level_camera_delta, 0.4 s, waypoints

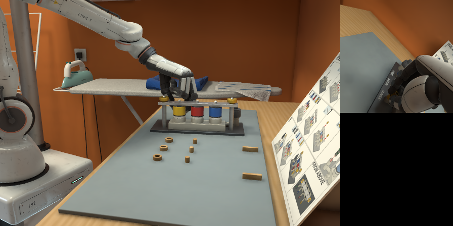R 32 257 1005, 12 99 -12, 99 -13 -8, 0, tips 20 56 176, 34 77 178, 8 77 178, -14 61 80, -31 59 73. Base. Camera 320, 0 26 97, 100 1 0

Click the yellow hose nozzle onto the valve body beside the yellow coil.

R501498499499501500500t500499500i500501500m500501500r500500500l501499501 B500500500
